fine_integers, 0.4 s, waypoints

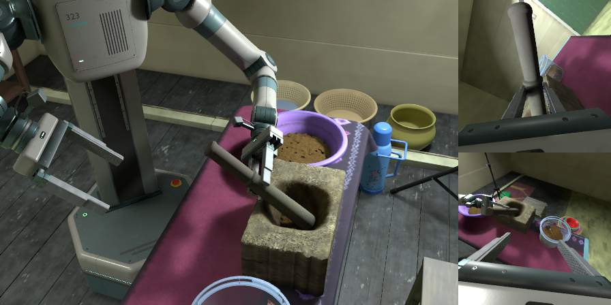R 680 -122 417, 32 66 -68, 90 -44 -1, 128. L 630 236 204, 85 -52 -10, -40 -50 -77, 44. Camera 1399 -168 1036, -71 30 -64, 43 90 -5
67989,-12186,41714,-21595,-13386,-9416,12800,63029,23608,20437,-16425,14312,-19461,4360

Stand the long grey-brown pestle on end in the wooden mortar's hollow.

67966,-12220,41736,-21599,-13388,-9417,12800,62933,23504,19987,-17314,14009,-19823,3339
